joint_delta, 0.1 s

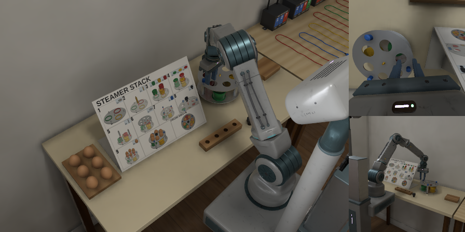R joints 3 34 -33 98 22 54 -43, 530 -236 123, 1 -1 -100, 1 100 -1, 30. Torso joints 535. Base. Camera -161 700 1187, 46 -48 -75, -72 -70 0

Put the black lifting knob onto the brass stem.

R514440500600475451365500 B500500500
